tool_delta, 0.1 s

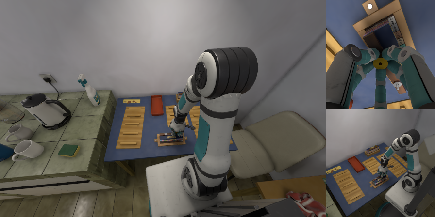R 100 760 408, 0 100 1, -97 0 -23, 20, tips 0 -17 147, 16 -5 147, 11 15 147, -11 15 147, -17 -6 147. Base. Camera 844, 0 77 64, 100 0 0

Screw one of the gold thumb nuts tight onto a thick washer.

R500500501500501553485t500506497i491503495m494493496r505492496l510503495
